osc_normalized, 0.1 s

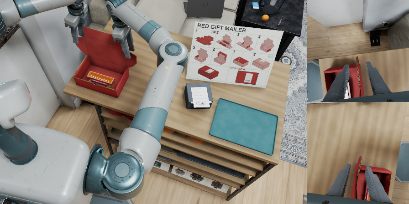R 711 -76 1056, -4 -16 -99, -99 13 2, 39. L 746 192 1056, 0 16 -99, 99 -12 -2, 44. Base. Camera -106 -340 2003, 51 9 -85, 21 -98 3

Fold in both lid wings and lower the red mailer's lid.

[0.000, -0.001, -0.006, 0.001, -0.005, 0.000, 0.99, 0.000, -0.001, -0.007, 0.000, 0.000, 0.000, 0.94, 0.000, 0.000, 0.000]
